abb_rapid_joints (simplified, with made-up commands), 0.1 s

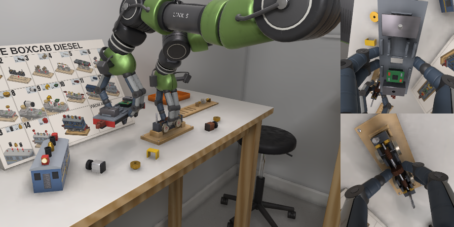R joints -31 22 54 -35 -58 -114, 558 10 52, -7 0 -100, -93 37 7, 24, tips 0 -16 146, 12 16 149, -12 35 146. L joints -7 6 88 -16 -59 -153, 562 190 125, -4 -1 -100, 96 28 -4, 49, tips 0 33 145, 12 -34 147, -12 -34 146. Torso joints 843. Base. Camera 26 689 351, 58 -76 -31, -79 -61 2
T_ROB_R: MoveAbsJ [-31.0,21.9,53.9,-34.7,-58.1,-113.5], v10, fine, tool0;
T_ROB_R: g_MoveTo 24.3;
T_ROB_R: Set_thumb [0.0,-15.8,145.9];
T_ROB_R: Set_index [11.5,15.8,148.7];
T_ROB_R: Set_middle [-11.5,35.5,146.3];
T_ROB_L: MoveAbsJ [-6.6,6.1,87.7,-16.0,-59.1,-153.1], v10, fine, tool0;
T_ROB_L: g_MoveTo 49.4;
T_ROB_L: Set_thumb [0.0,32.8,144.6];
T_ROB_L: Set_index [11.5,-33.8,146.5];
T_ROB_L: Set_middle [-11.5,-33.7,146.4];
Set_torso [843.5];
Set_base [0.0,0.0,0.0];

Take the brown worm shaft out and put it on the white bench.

T_ROB_R: MoveAbsJ [-31.0,21.6,55.0,-34.3,-58.9,-114.1], v50, fine, tool0;
T_ROB_R: g_MoveTo 9.5;
T_ROB_R: Set_thumb [0.0,-12.4,145.7];
T_ROB_R: Set_index [11.5,11.7,147.7];
T_ROB_R: Set_middle [-11.5,35.3,146.4];
T_ROB_L: MoveAbsJ [-6.6,6.1,87.9,-16.0,-59.2,-153.1], v10, fine, tool0;
T_ROB_L: g_MoveTo 34.8;
T_ROB_L: Set_thumb [0.0,2.8,134.5];
T_ROB_L: Set_index [11.5,-6.9,138.6];
T_ROB_L: Set_middle [-11.5,-6.7,138.5];
Set_base [-0.1,0.0,0.0];
